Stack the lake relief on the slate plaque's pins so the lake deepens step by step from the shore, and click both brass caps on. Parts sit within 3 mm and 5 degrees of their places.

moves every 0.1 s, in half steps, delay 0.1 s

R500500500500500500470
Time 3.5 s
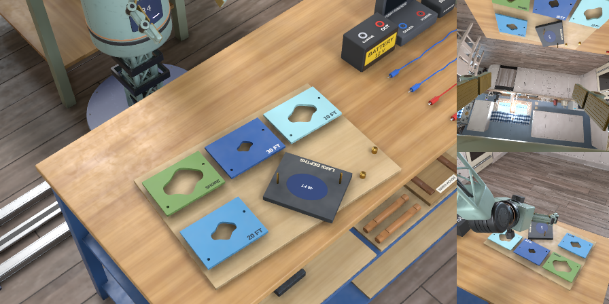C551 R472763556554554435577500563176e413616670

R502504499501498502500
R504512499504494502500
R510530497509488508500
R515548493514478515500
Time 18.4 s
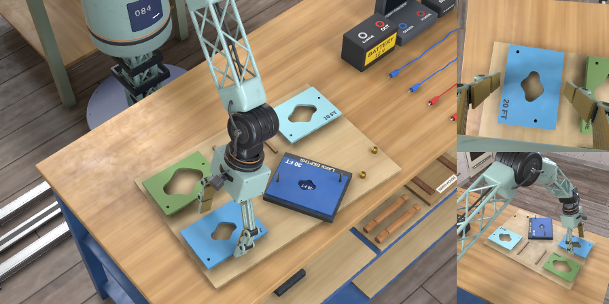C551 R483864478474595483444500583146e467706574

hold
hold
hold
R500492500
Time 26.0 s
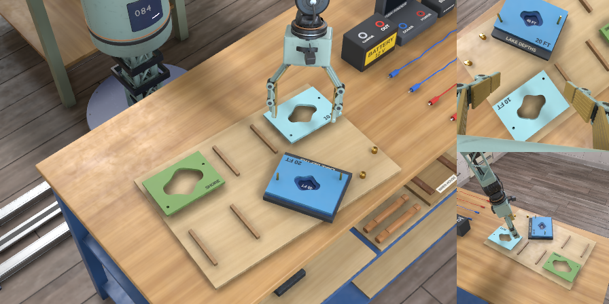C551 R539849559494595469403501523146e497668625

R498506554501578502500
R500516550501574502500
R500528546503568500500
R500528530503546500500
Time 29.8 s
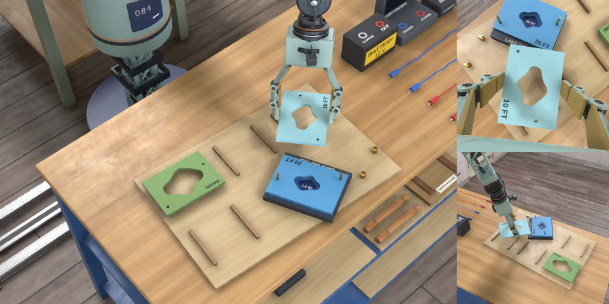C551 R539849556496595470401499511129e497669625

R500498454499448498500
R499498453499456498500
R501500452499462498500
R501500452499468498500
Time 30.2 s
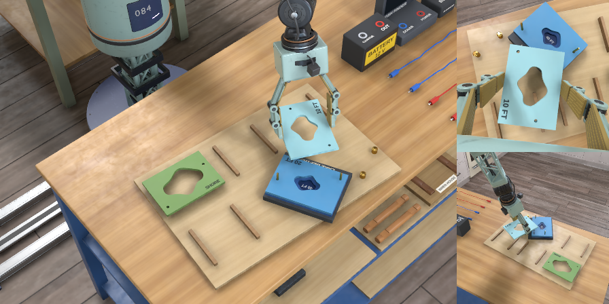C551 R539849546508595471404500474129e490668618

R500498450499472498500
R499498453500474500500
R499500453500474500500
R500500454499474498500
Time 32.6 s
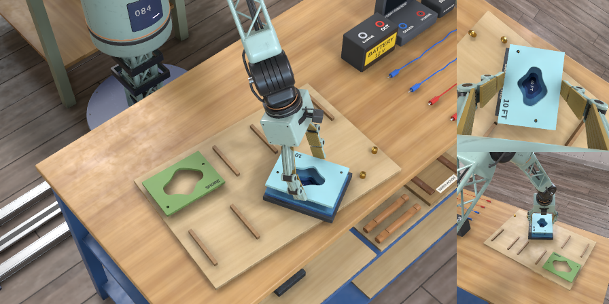C551 R539853511527595487459500409129e475686591

R500522500
R500522500
R500514500
R500508500
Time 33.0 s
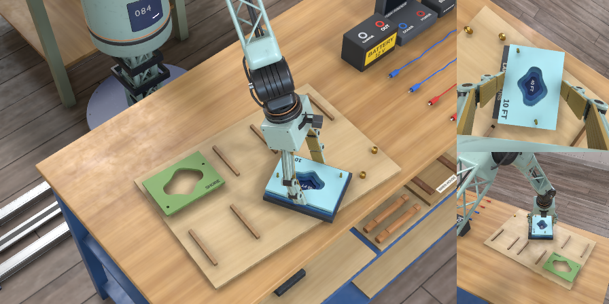C551 R539858511527595487459500409129e476688589

hold
hold
R500502500500500500516
hold
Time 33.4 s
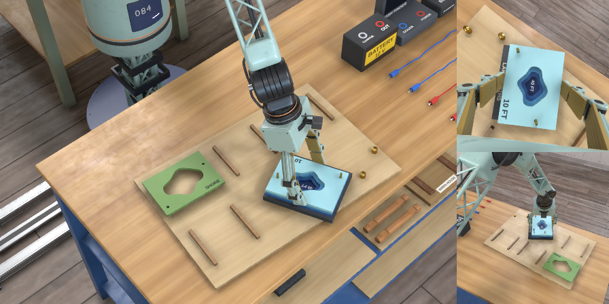C551 R539858511528595488459500409129e476689588

hold
hold
R500498500
R500486500
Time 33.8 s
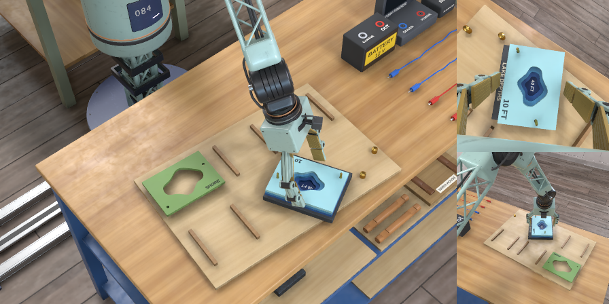C551 R539858510528595487459500409145e476689588

R497470500500502500500
R486450501500514500500
R471442502500526500500
R451458505500540500500
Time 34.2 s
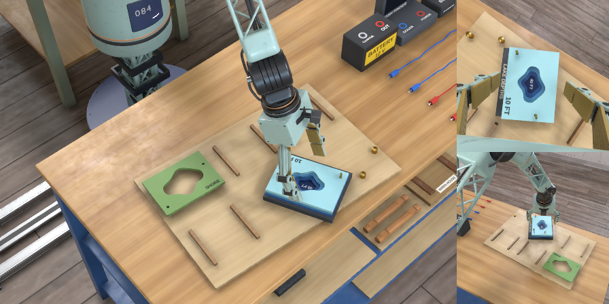C551 R537851511527595485452500412146e474685591

R438484504500548500500
R431500505501550502500
R429500506501548502500
R429500506500546503500
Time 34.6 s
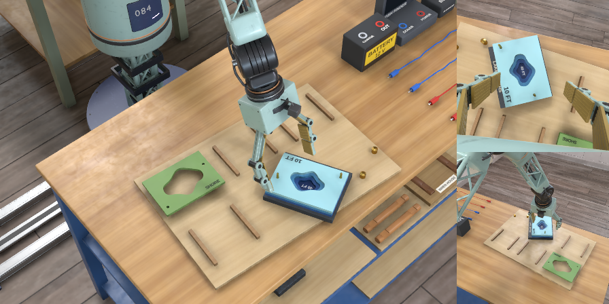C551 R524847512521595477426501433146e469676596

R428502505500542503500
R426502506502540503500
R425502504502538503500
R425500507500538503500
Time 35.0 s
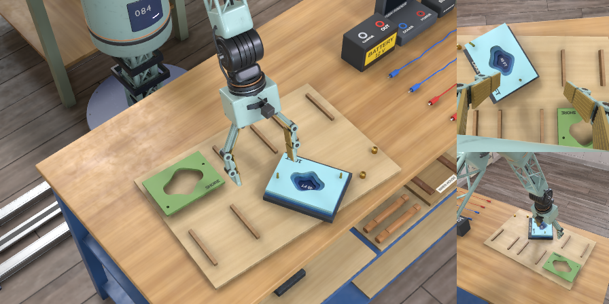C551 R509847513514595472409501459146e465671597

R424500505500538503500
R424502505502538503500
R425502504502540503500
R428502505501542504500
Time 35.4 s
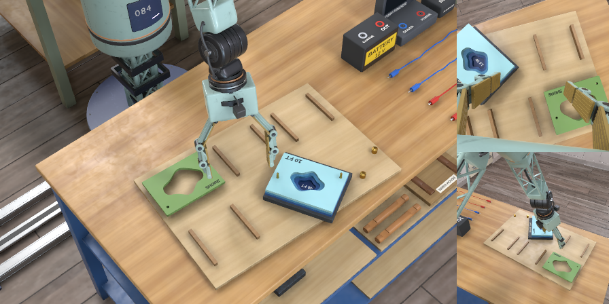C551 R493847514506595470401501486145e460668598

R431500505501546504500
R434500505501552504500
R432500504500556503500
R428502505500566503500
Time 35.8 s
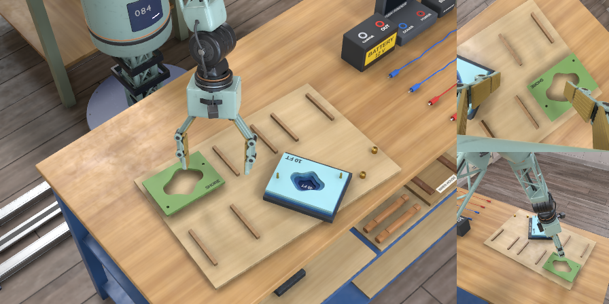C551 R478847516495595470402501521146e457666598

R419508506501578504500
R421524505502580503500
R426540506502574503500
R446540506501554504500
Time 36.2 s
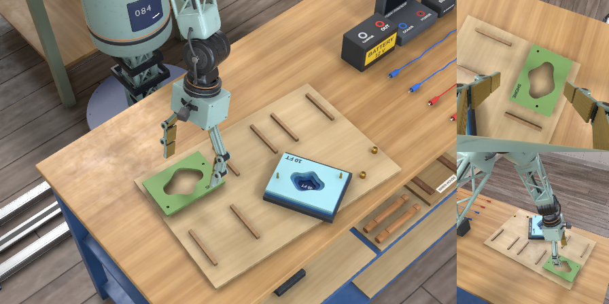C551 R462850517480595478428501569146e454668595

R470528503501530504500
R486512501500512503500
R494506499
hold
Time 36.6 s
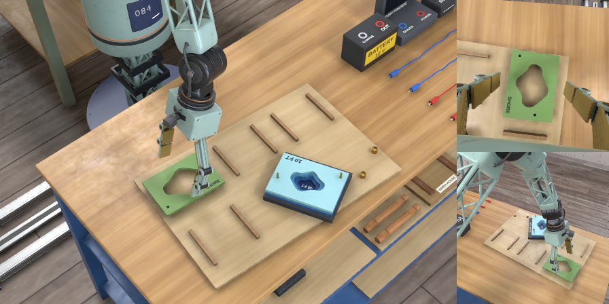C551 R456855517475595483444500583146e454674589

hold
R501512502
R501524502
R500534500
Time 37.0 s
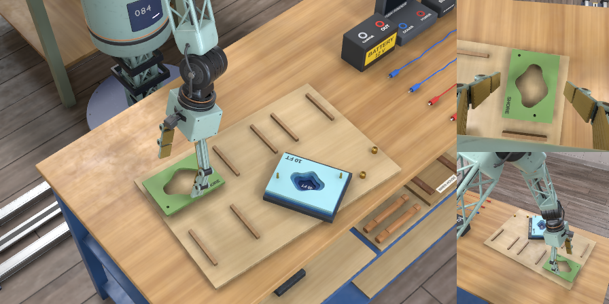C551 R456857518475595483443500582146e454675589

R500534500
R500528500
R500518500
R500506500
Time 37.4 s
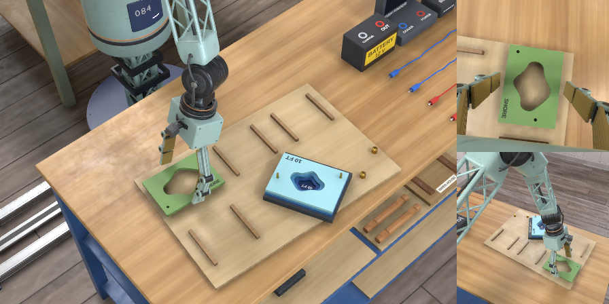C551 R456863518474595483443500582146e456679586

hold
R500500500500502500500
hold
R500500500500500500500
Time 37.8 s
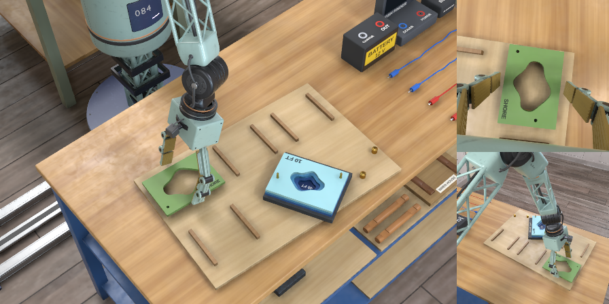C551 R456864518474595483444500583146e456680585

R500500500500500500475
hold
hold
hold
hold
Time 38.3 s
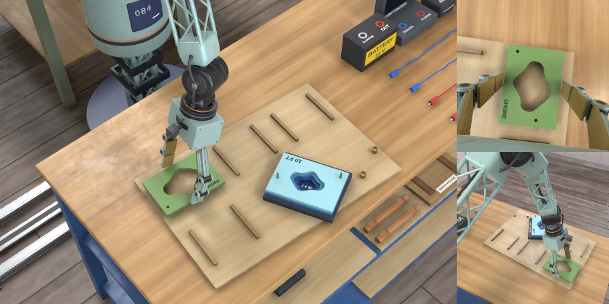C551 R456864518474595483444500583129e456680585

hold
R500498500
R500486500
R502468499500498500500
R507442500500492500500
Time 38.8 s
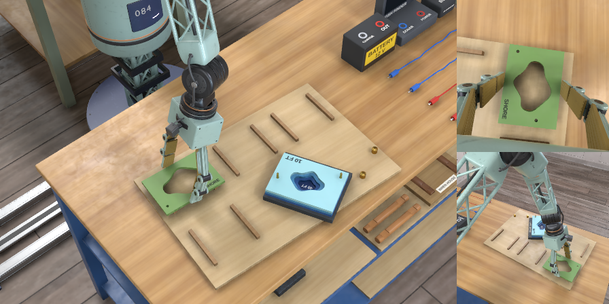C551 R456862518474595483444500583129e456679586

R517428499500484500500
R537440499501466502500
R556466495501446502500
R570488492501434502500
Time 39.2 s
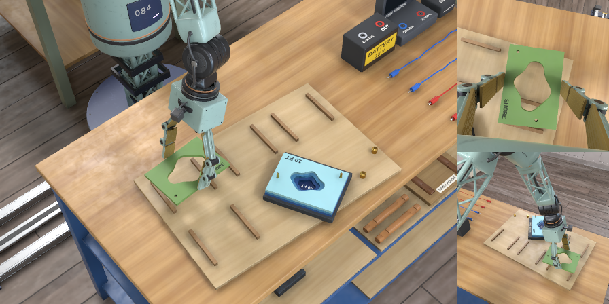C551 R462849517478595478429500570129e454670593

R575496493500432500500
R578500493500430497500
R576500495499432496500
R571500494499438496500
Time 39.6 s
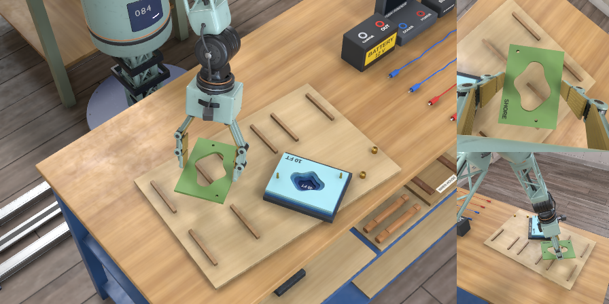C551 R478848516490595470404498526129e459668597

R566500495500448497500
R566500495502454496500
R569500495500460497500
R571500494500462497500
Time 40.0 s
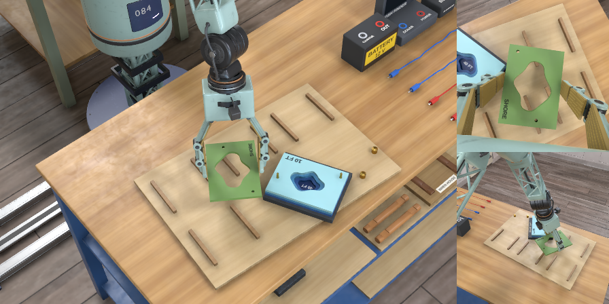C551 R492848514502595469401498489129e461669598

R572502495500462497500
R571500494500462497500
R571500494500464497500
R571500494500464497500
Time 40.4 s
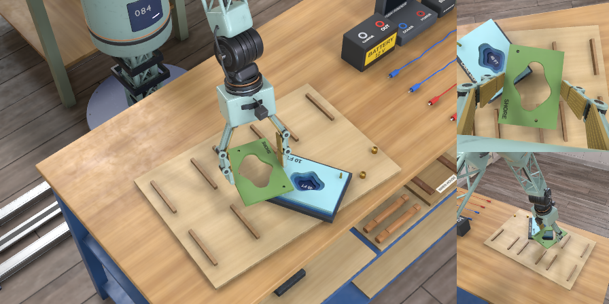C551 R507848513510595472408499462129e465671597

R569500495500462497500
R569500495499460496500
R569502495499456496500
R568500496500454497500
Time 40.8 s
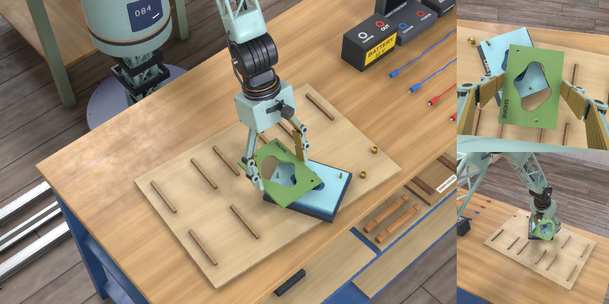C551 R522848512518595476422499437129e470675596

R568498493500448497500
R566500495500446497500
R549500495499458496500
R530500497499474496500
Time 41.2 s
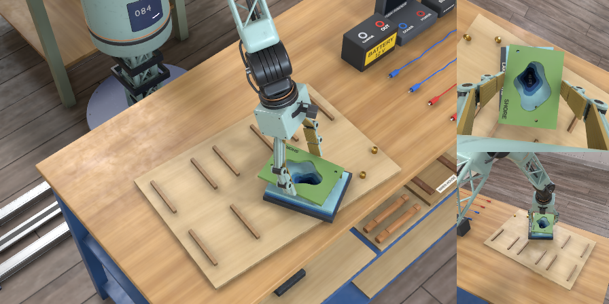C551 R536848511525596485451499413129e473681593

R513498500
hold
hold
R499500498
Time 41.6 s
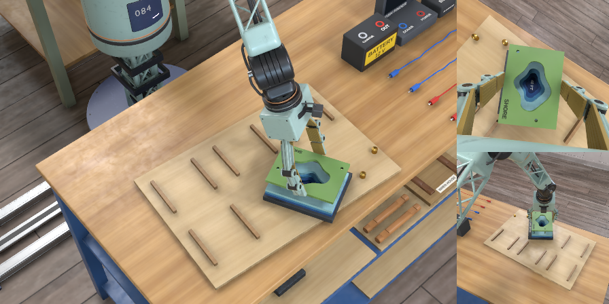C551 R539848511528595486457499410129e474682592

hold
R500506500
R500512500500498500500
R500516500
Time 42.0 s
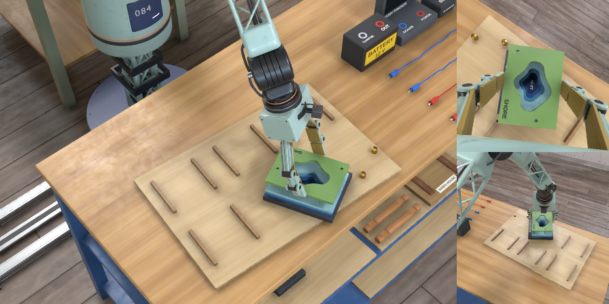C551 R538849511528595487457500410129e474683592

R499514498
R499512498
R500514500
R500518500
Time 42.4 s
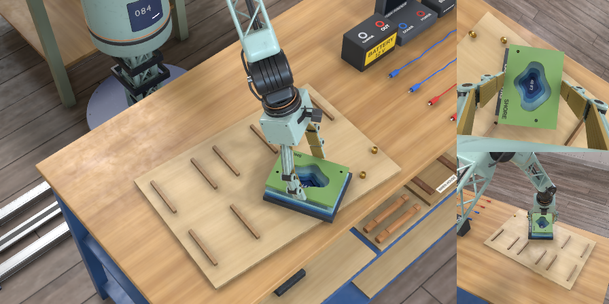C551 R538852510528595487458500409129e474685591

R500522500
R500518500
R500510500
hold
